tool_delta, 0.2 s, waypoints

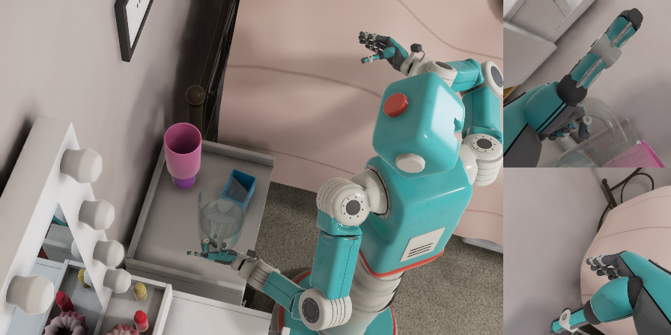R 317 1085 862, -99 12 5, 7 18 98, 63, tips 10 -8 81, 14 69 82, 3 70 83, -8 70 80, -19 69 68. L 8 1396 574, -42 -22 88, 91 -9 41, 0, tips 81 -13 27, 6 -16 60, 4 -25 45, -7 -25 40, -26 -84 52. Camera 1609, 7 88 47, 100 -8 0

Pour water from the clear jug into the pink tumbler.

R500500500500500500500 L542474543492486509500t500500500i500500500m499495495r500500499l498498497
